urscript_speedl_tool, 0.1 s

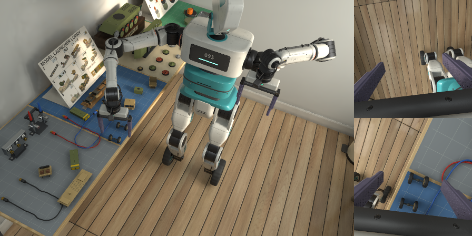R -194 1303 1071, 2 100 -1, -99 2 13, 128. L 420 1007 1015, 0 100 0, -91 0 41, 128. Base. Camera 2191, 6 74 67, 100 -9 0

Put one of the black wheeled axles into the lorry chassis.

speedl(in_tool([-0.010, 0.033, 0.021, -0.03, -0.02, 0.13]), a=5) # right
rq_move(0) # right
speedl(in_tool([0.000, 0.000, 0.000, 0.00, 0.00, 0.00]), a=5) # left
rq_move(0) # left
set_base([0.000, 0.000, 0.00])
